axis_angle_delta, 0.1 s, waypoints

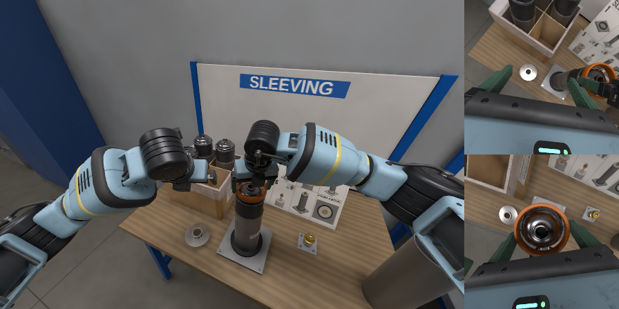R 506 -61 1055, 26 3 -96, 13 -99 0, 101. L 484 110 1106, 57 -3 -82, -4 -100 1, 110. Base. Camera 125 -1 1443, 82 0 -57, 0 -100 0

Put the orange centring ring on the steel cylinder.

right position: 0.0 0.0 -1.5; gripper: 9.1
left position: 0.0 0.0 0.0; rotation: 0.06 -1.00 0.02 0.9
base: 0.0 0.1 0.0
